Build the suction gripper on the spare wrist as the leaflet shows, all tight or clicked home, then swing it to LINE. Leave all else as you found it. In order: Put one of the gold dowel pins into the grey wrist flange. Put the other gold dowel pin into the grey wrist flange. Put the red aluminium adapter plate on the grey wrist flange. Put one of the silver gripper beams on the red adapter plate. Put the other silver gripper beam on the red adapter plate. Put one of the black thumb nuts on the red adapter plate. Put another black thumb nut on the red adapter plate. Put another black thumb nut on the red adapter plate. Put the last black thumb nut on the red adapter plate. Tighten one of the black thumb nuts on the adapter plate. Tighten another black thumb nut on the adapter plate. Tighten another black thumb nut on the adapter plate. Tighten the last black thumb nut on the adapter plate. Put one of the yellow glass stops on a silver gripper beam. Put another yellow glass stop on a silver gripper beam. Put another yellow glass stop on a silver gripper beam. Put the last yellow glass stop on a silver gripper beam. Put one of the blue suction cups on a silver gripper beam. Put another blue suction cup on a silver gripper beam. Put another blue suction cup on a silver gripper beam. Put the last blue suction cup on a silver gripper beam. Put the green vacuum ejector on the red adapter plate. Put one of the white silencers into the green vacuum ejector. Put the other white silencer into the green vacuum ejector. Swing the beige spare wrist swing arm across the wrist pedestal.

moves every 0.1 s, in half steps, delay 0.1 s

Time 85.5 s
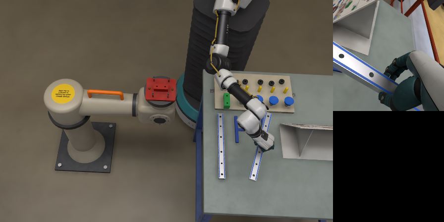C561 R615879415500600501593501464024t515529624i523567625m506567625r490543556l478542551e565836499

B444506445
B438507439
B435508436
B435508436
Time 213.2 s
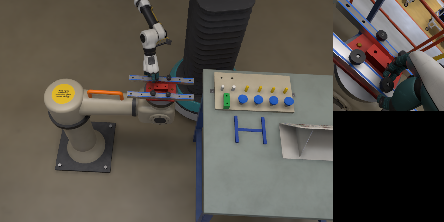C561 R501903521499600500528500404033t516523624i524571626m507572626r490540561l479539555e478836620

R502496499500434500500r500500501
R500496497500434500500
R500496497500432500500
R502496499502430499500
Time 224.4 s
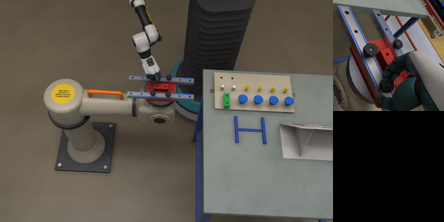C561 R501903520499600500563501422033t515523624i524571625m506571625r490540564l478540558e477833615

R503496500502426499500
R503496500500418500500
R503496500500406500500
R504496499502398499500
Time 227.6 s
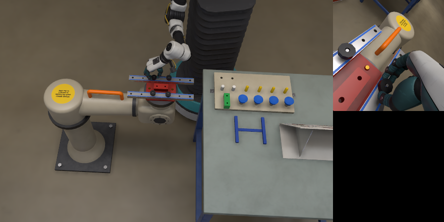C561 R502903520500600499400500503023t517529624i523566625m506566625r490543557l478542551e531875598

R502498506501522502500t498505499i500497499m500497499
Rt498504499m500498499
Rt498503499i499498499r500500501l500500501
Rt499502499r500499501
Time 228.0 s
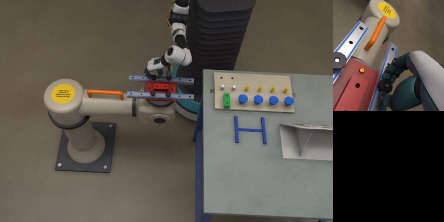C561 R502903520500600499401500513023t516528624i524566625m507567625r490543557l479542551e533874595

R503498503502496499500t499501500i500499500m500499500
R503496503502490499500t500499500i500501500m500501500r500500499l500500499
R501496504500458500500t500497500i500502500m500503500
R501498504500420500500t500496500i500504500m500504500
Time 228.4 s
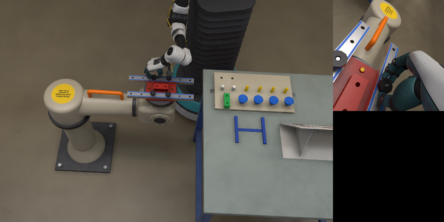C561 R502903520500600500400500503026t516527624i524568625m507568625r490542557l478542551e532875598

R501498504500396500500
R500494503498388501500m500501500r500500501l501500501
R501494502498386501500t500498500r500499502l500499501
R503496500498388501500t499499500i499500500r500498506l501498505
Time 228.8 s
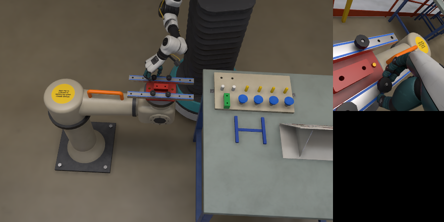C561 R501904520500600501424500435032t516523624i524571625m507571625r490542557l478541552e515872615

R504496499499386498500r500499504l500499503
R504496499499386498500l501498504
R504494499499394498500m500501500r500500502l500499504
R504494499499404498500
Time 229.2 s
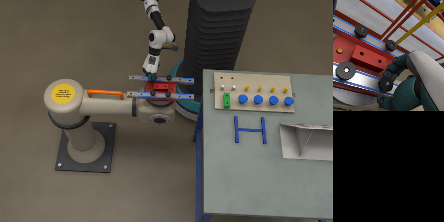C561 R501904521499600500489500401033t515523624i524571625m507571625r490541562l479539557e488851624

R504494499499412498500r500500502
R503494497499422498500r500500502
R502494499500430497500m500499500
R500496497502434499500
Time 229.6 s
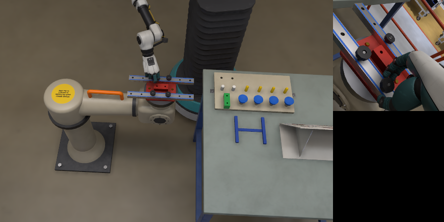C561 R501904521499600500543501410034t515523624i523571625m507572625r490541564l478539559e477834618

R500496497500432500500r500499501
R502496499499430498500
R503494500499426498500
R503494500500418500500
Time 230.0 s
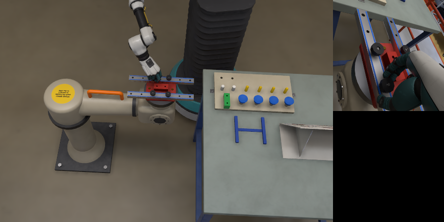C561 R501904520499600500579500439034t515523624i523571625m507571625r491540565l478539559e479837611

R504496499500408500500
R504496499500398500500
R504498499501392502500t500501500m500499500r500500501l500500501
R504496499501410502500t500505500i500496500m500495500
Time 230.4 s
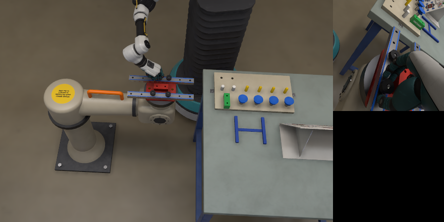C561 R501904520500600499600500502033t515523624i523571625m507571625r491540565l478539559e493849594

R503496500503444500500
R500496503t500501500i500496500
R500496503501500502500t500504499i500500499m500500499
R500498503500534503500t500511497i500498499m500497498r500500498l501501498
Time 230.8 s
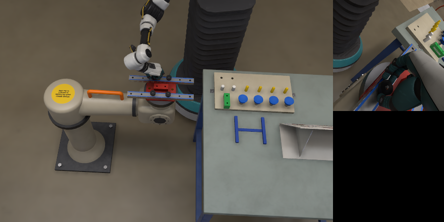C561 R501903520501600500597499526027t516525625i523567625m507566625r490540566l478539560e499851586

R500498503500572503500t501518495i499495498m499494497r500500497
R501498504501598502500t501523493i499491498m499492497l501501497
R501496504500604500500t503522493m499490497r500500497
R501496504498600501500i499491498m500489496r500500497l500500498
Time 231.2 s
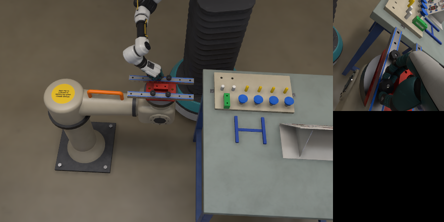C561 R501904520499600501595501470022t515530624i523566624m506567624r491540563l479540557e486845602

R503496503497590500500t503519494l500500498
R503498503499580498500t502516495i499492498m500490497r500500497l500500498
R503498503499572498500t502514496m500492498l500501498
R503498503500570500500t502512497i499494499r499500497l500501498
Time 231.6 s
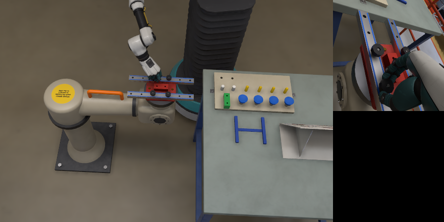C561 R501904520500600500564500423022t515530624i524566625m506567625r491540560l479540554e477834614

R503496503498568501500t502510497i499495499m500493498l500501498
R503496503498568501500t502508498i499496499m499494498r500501498l500501498
R504498502498574501500t502507498l500501498
R504498502500582500500t502506499m499493498
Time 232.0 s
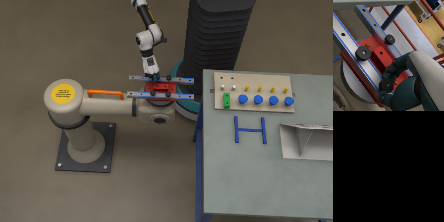C561 R501903520500600500522500403023t515529624i523567625m506568625r490541557l478542552e479838621

R503498503500592500500r499501499
R501498502498602501500t501507498m500492498
R501498502500610503500r499502499
R503498503501616502500m500493498
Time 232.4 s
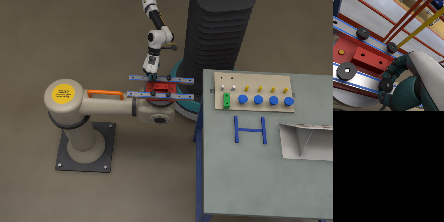C561 R501903520501600499457500410023t517529624i523567625m506567625r490542556l478542551e499862622

R503498503501616502500
R503498503501616502500t499508498i499494499
R503498503501614502500
R501498504501614502500
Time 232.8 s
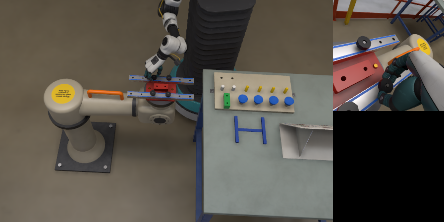C561 R502904520501600499406500466023t517529624i523567625m506567625r489543556l478542551e525875607

R501498504501602502500
R502496506503564503500
R502496506t499508498i500496499m500495498
Rt498507498
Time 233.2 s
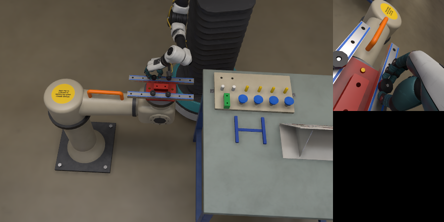C561 R502904519500600500401500513023t517528624i523566625m506566625r489543556l478542551e533874595

Ri500497499
Rt498506499m500496499
R502498506500498500500t499503500i499499500m500498500
R502498506500492500500t500499500i499500500m500501500
R502498506500464500500t500497500i500502500m500502500
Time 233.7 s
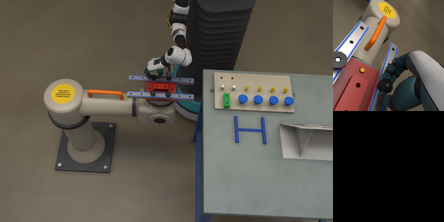C561 R502904520500600500401500512024t517528624i524567625m507567625r489543556l478542551e533874596

R501498504500426500500t500496500i500503500m500503500
R500498506500398500500
R500496503498388501500
R500494503498386501500
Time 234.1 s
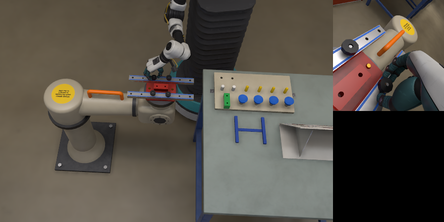C561 R502904520500600500408500461031t517524624i524570625m507570625r489543556l478542551e522874611

R501494502498388501500t499499500r500498502l500499501
R503496500500390500500m500501500r501497503l501498505
R504496499499388498500
R503494500499392498500r500500502
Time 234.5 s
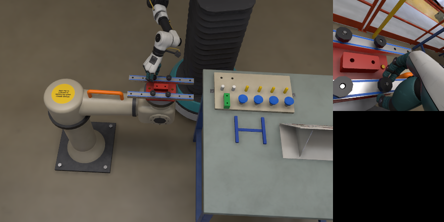C561 R501904520499600501461500408032t516523624i524571625m507571625r490540558l478540554e495858623

R503494500499402498500r500500502
R503496500500412497500
R503496497500422497500r500500501
R500496497499430498500m500499500r500501501
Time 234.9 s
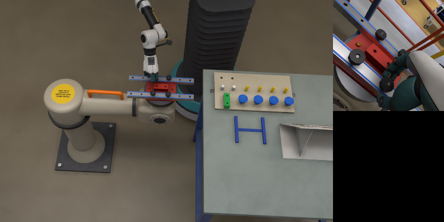C561 R501904521500600500525501403033t516523624i524571625m507572625r490540561l479540556e478837620

R500494497500432500500
R500496500500432500500
R503496500500430500500
R503496500500428500500
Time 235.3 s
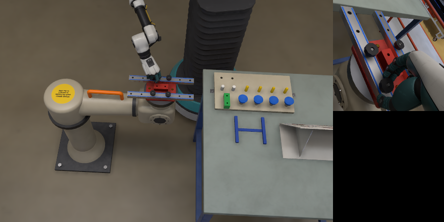C561 R501904520499600500566501425033t516523624i524571625m507571625r490541561l479540556e478835613

R503496500500420500500
R504496499502410499500
R504496499502398499500
R504496499500392500500
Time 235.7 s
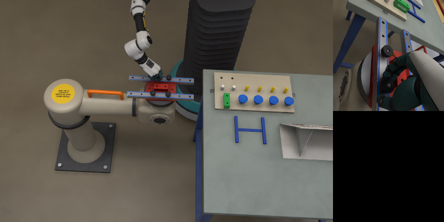C561 R501904520500600500596500472033t516523624i524571625m507571625r490541561l479540556e488847600

R503496500500406500500t499503500i500498500m500498500r500500504l500499504
R503496500501440502500t500514497i499493499m499493498r500500503l500499502
Rt499505499i500498499m500497499r500500504l500499503
R501498504501498502500t501516495i499493498m500492497r500500499l500500499
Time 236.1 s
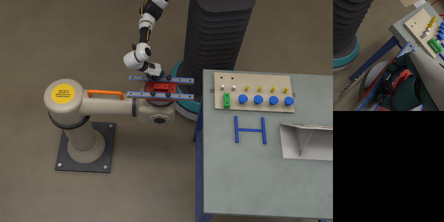C561 R501903520501600499597499526025t516527624i523566625m506567625r490541564l479539558e499851586

R501498504501532502500t501521494i499492498m500492497r500500497l501500497
R501498504500572503500t502523493i499491498m499491497l501501497
R501498504500600503500t502522493r500500497l501501497
R501498504500608500500i499491498m500490497r500500497l500500498
